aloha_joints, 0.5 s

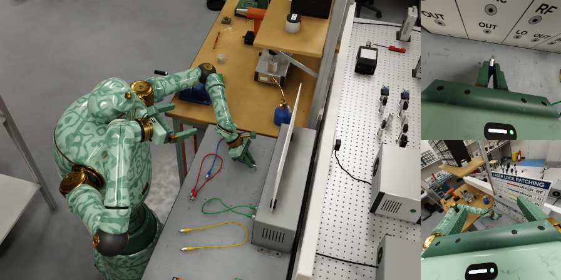R joints 116 39 -42 118 -113 86 19, 367 -46 565, 54 79 -29, 81 -58 -8, 110. L joints 90 57 -99 116 -152 71 48, 537 245 68, 57 -6 -82, -7 -100 2, 12. Torso joints 346. Base. Camera 752 -866 1475, -22 63 -75, 95 32 -1
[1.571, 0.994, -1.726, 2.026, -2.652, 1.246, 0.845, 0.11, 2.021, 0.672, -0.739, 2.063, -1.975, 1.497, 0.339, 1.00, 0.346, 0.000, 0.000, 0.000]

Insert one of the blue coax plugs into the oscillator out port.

[1.554, 0.968, -1.717, 1.948, -2.684, 1.267, 0.888, 0.00, 2.020, 0.672, -0.739, 2.063, -1.976, 1.496, 0.339, 1.00, 0.346, 0.000, 0.000, 0.000]
